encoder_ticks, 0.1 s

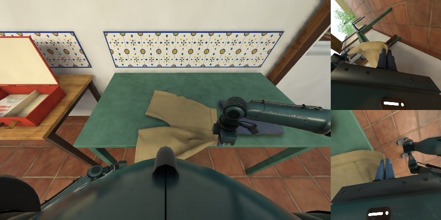R joints 72 59 -94 120 76 -86 -16, 339 -247 899, -12 -8 -99, -98 19 11, 3. L joints -15 37 -28 89 114 -43 -67, 281 132 723, 26 -87 -41, 62 48 -63, 3. Torso joints 454. Base. Head 0 48. Camera 108 0 1380, 67 0 -74, 0 -100 0
2868,2717,975,3418,2912,1074,1866,3,1874,2473,1730,3058,3349,1556,1282,3,454,0,0,2048,2049,2594

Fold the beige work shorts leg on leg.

2868,2717,975,3417,2913,1074,1866,1,1870,2540,1706,3131,3329,1598,1451,4,454,0,0,2048,2049,2594
